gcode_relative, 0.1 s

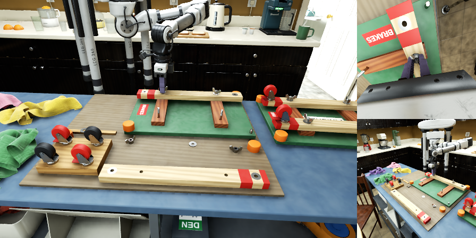R 556 14 883, -1 0 -100, -77 64 1, 15. Base. Camera 1288 -400 1263, -70 48 -54, 55 83 2

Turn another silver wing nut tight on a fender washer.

G91 G1 X0.0 Y0.0 Z0.0 A0.0 B0.0 C-0.3 S0.0
